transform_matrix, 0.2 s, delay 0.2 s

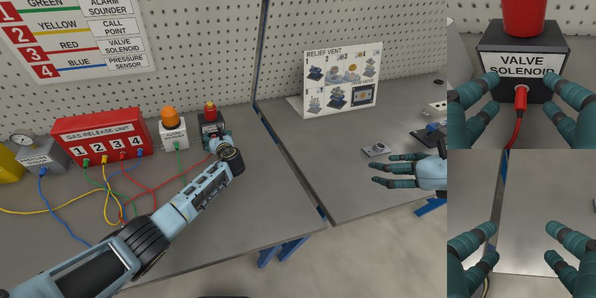R 417 -418 1064, 63 23 -74, 34 -94 0, 50, tips 19 -33 131, 19 33 131, -19 34 131, -19 -34 131. L 670 31 931, 88 26 -39, 29 -96 0, 45, tips 19 30 132, 19 -31 131, -19 -33 131, -19 33 131. Base. Head 0 48. Camera 132 -3 1459, 67 0 -74, 0 -100 0
right matrix: 0.697 0.336 0.634 0.417 0.249 -0.942 0.226 -0.418 0.673 0.000 -0.740 1.064; gripper: 0.050; thumb: 0.019 -0.033 0.131; index: 0.019 0.033 0.131; middle: -0.019 0.034 0.131; ring: -0.019 -0.034 0.131
left matrix: 0.374 0.286 0.882 0.670 0.112 -0.958 0.263 0.031 0.921 0.000 -0.391 0.931; gripper: 0.045; thumb: 0.019 0.030 0.132; index: 0.019 -0.031 0.131; middle: -0.019 -0.033 0.131; ring: -0.019 0.033 0.131
base: 0.000 0.000 0.000
head: -0.001 0.838

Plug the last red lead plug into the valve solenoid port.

right matrix: 0.697 0.336 0.634 0.417 0.249 -0.942 0.225 -0.418 0.673 0.001 -0.740 1.064; middle: -0.019 0.035 0.131
left matrix: 0.462 0.293 0.837 0.619 0.138 -0.956 0.259 0.017 0.876 -0.004 -0.482 1.003; gripper: 0.051; thumb: 0.019 0.034 0.131; index: 0.019 -0.034 0.131; middle: -0.019 -0.034 0.131; ring: -0.019 0.035 0.131
